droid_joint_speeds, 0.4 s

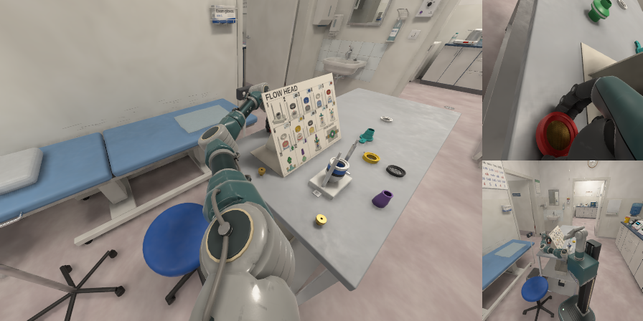R joints 62 64 90 53 -89 -74 42, -23 -835 865, 0 0 -100, -91 -41 0, 49, tips 15 14 125, 24 78 126, 6 78 125, -10 40 60, -21 40 54. Torso joints 564. Base. Head -83 41. Camera 61 -90 1293, 9 -74 -66, -99 -12 0

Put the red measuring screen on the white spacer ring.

[0.22, -0.20, -0.40, 0.37, 0.04, -0.25, -0.18, 0.64, 0.000, 0.000, 0.000, 0.000, 0.000, 0.000, 0.000, 0.000, 0.000, 0.000, 0.003, -0.006, 0.000, 0.001, -0.003, -0.002, 0.000, 0.000, 0.000, 0.00, 0.00]
